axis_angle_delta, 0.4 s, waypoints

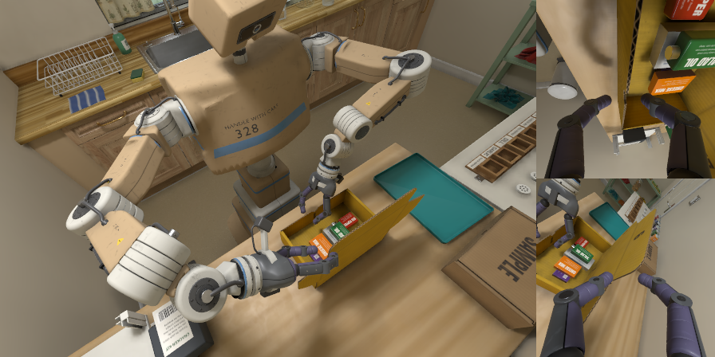R 525 -142 1150, 14 85 -50, 75 24 61, 34, tips 0 -25 146, 0 25 147. L 358 -24 922, 16 -52 -84, 99 7 15, 40, tips 0 29 146, 0 -27 147. Base. Camera 629 -269 1609, -55 25 -80, 55 83 -12

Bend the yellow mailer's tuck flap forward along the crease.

right position: 0.1 1.9 0.0; gripper: 3.4; thumb: 0.0 0.0 0.0; index: 0.0 0.0 0.0
left position: 0.0 0.0 0.0; gripper: 2.4; thumb: 0.0 -0.8 0.0; index: 0.0 0.9 0.0
base: 0.0 0.0 0.0
